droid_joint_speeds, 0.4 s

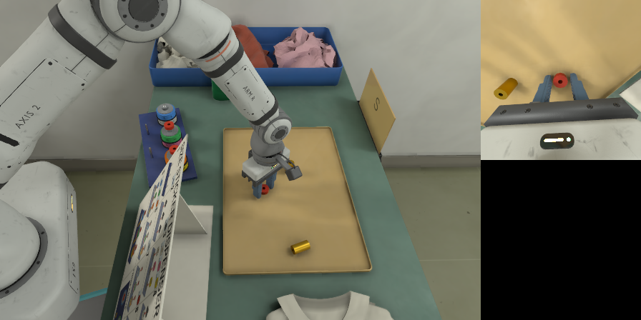R joints -8 49 101 0 30 75, 600 80 18, 0 0 -100, -92 -39 0, 34. Torso joints 489. Base. Camera 365 -398 720, 22 62 -75, 95 -32 1

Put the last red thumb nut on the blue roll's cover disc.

[0.00, 0.01, -0.01, 0.00, 0.00, 0.00, 0.80, 0.000, 0.000, 0.000, 0.000]
